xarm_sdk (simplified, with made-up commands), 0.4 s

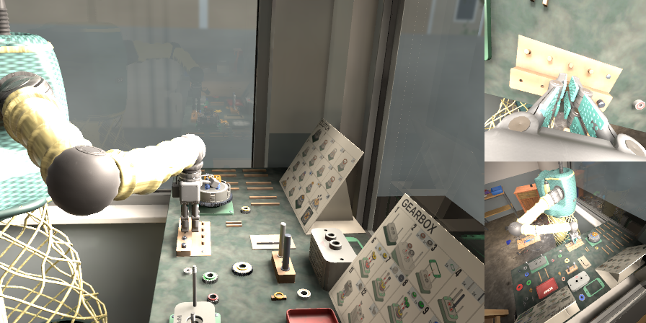R 425 -426 44, -1 0 -100, -46 -89 0, 8. Base. Camera -70 -1436 640, 52 79 -33, 84 -54 3
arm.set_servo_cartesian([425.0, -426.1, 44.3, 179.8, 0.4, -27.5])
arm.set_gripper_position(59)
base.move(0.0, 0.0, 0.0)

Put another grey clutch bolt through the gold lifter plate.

arm.set_servo_cartesian([442.3, -412.5, 77.5, 179.7, 0.3, -27.4])
arm.set_gripper_position(0)
